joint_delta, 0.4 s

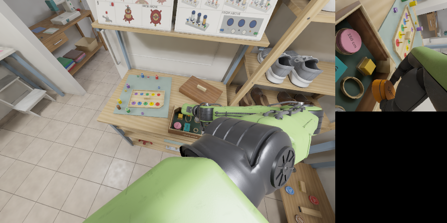R joints -44 66 128 -46 14, 336 -386 979, 23 -57 -79, 83 54 -15, 18, tips 15 22 124, 15 66 125, 7 45 63, -10 44 56. Torso joints 858. Base. Camera 106 -41 1599, 43 -31 -85, -59 -81 0

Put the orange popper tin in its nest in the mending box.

R489498452590497485t501512497i502489497m500500500r500500500 B500500500
